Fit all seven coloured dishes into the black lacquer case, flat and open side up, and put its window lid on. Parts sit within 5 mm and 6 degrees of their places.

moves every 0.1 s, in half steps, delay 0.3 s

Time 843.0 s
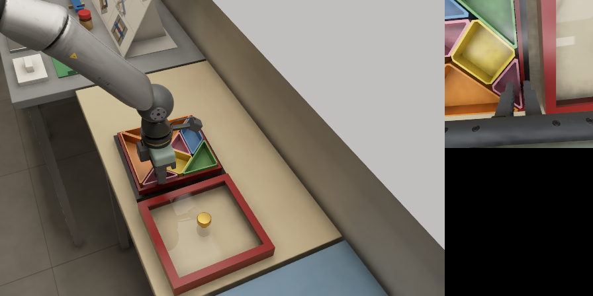C545 R475706419500600500539500408013e414586398

R573474417500448500540e532508454
R582494406500440500540
R579508411500442500529
R568514423500450500500
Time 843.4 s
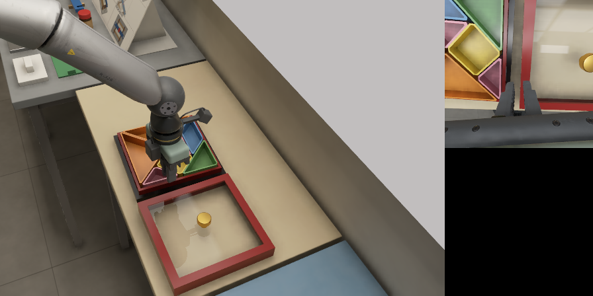C545 R482697412500600500554500416013e414582391

R548512446501464498500
R526508469500480497500
R512504486498490499500
hold
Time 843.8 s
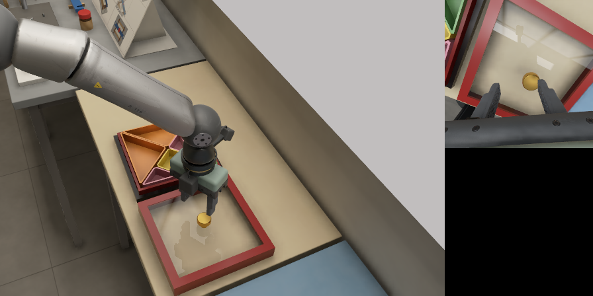C545 R500698391499600500586501448056e425589380

hold
hold
hold
R500508500
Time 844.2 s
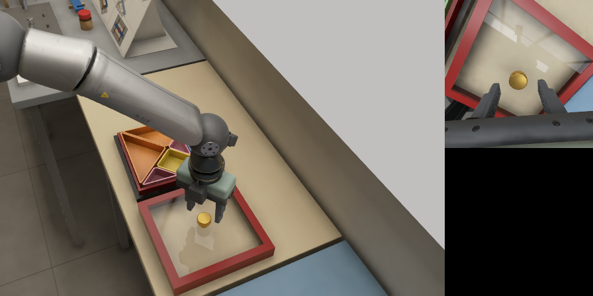C545 R502699388500600500589500455056e427591377

R500518500
R499528502
R499532502
R500526500
R500518500
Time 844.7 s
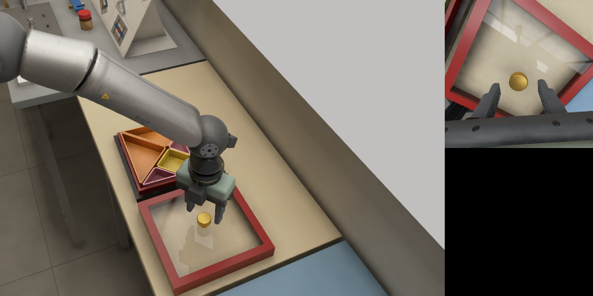C545 R502700388500600500589500454056e428591377

R500512500
R500506500500500500460
R500502500500500500460
R500500500500500500460
